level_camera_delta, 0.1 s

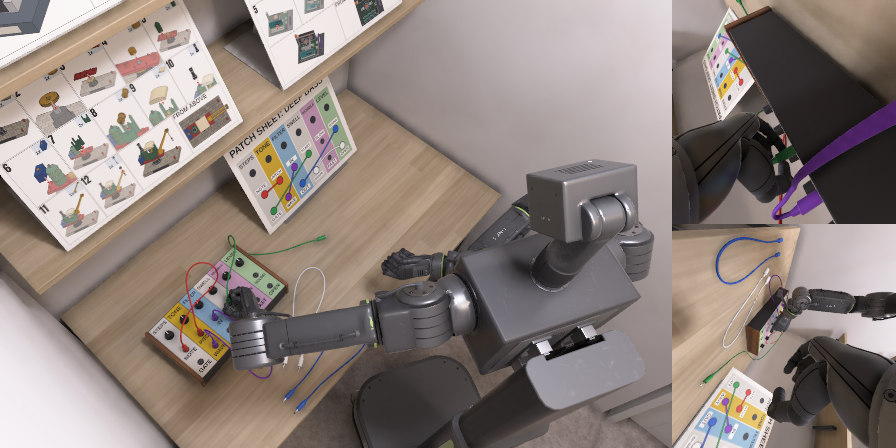R 202 1207 620, -58 36 73, -79 -3 -62, 12, tips 14 22 90, 14 57 92, 6 37 62, -9 33 56, -18 33 50. L -215 1315 534, -93 33 18, -21 -4 -98, 5, tips 11 -27 89, 15 -51 92, 6 -38 53, -9 -35 47, -18 -35 42. Base. Camera 2187, 5 86 51, 100 -6 0

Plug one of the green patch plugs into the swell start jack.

R501500500500500500501t500500500i500501500m500500500r500500500l499500499 L503497501500500500511t501507501i499493499m500500505r500501505l500501503 B500500500
